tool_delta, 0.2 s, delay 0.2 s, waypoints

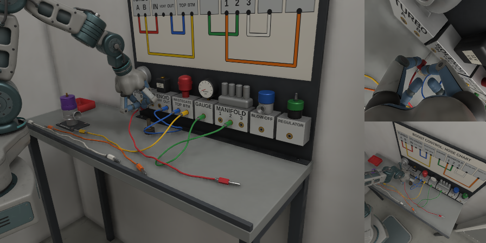R -154 336 1036, 27 89 36, 76 3 -65, 27, tips 0 -25 161, -1 0 150, 0 20 124, -21 0 124. Base. Camera 431, -2 36 93, 100 5 0

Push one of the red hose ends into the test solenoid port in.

R507501504500500500485t500514494i501500501m500501501r500500500 B500500500
